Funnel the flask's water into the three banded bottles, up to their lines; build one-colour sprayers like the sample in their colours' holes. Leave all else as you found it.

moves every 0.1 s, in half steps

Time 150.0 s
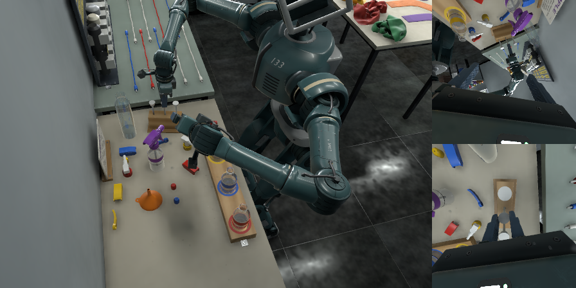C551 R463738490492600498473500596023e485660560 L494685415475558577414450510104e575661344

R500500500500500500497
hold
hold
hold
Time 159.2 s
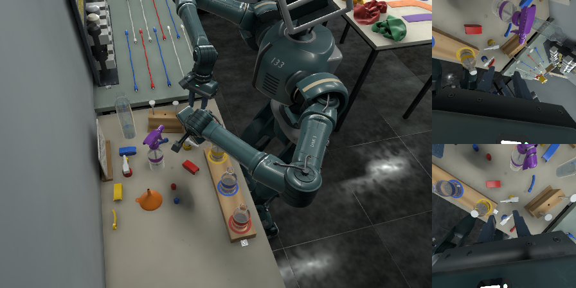C551 R495712460487598486414496551037e483644537 L491706430482579558444443560040e560661348

R416442573488538511500 L490602572451562531500
R423438576487538513500 L489602570452566525500
R428432579487538513500 L489600570452568522500
R435432579484538513500e546490594 L489598570453570517500e394504600
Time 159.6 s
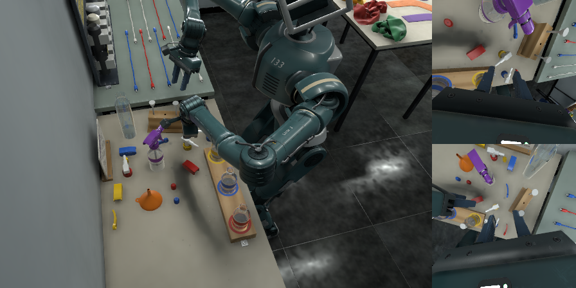C551 R480700474476595482430496571037e489641559 L488726443489592537486461591040e537662362

R441434578483536511500 L491600569455570511500e399506615
R452444565487528509500 L490596567458570506500
R468460546490520507500 L490592564461570502500
R482480524496512505500 L492574553468558499500
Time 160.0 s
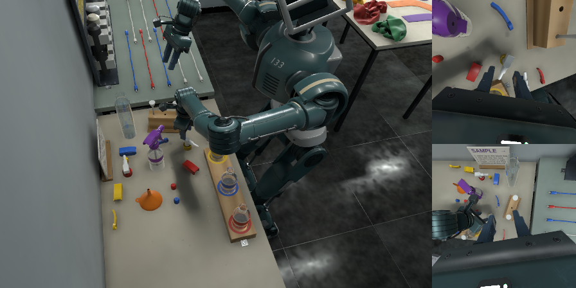C551 R470688488464591478448500585037e498642574 L486749459498600507542494590040e518666388

R492492510499504503500 L494550538479542497500
R498498501 L497526521489524498500
L498512508
L499502503
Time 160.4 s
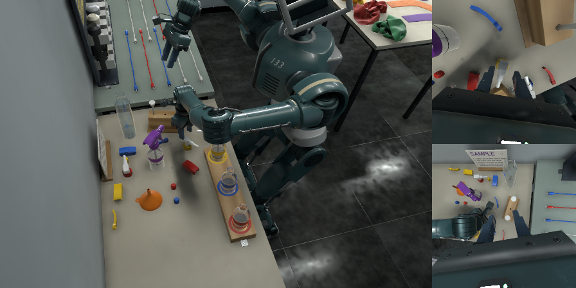C551 R469687489464591478449500586037e499642575 L485754462500600500556500583040e513670400

hold
hold
hold
L499514496
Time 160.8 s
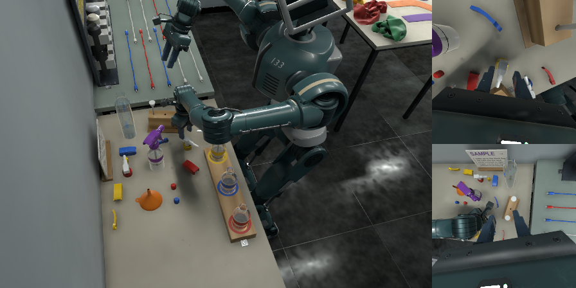C551 R469687489464591479449500586037e499642575 L485754463500600500555500583040e513670400

L500528493
L501536494
L499536498
L500530500
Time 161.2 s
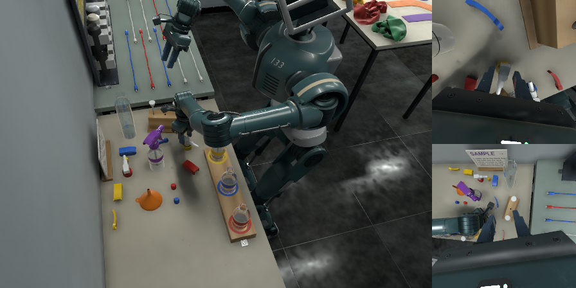C551 R469687489464591479448500586037e499642575 L485761462500600500555500583040e513674400

L500520500
hold
hold
hold
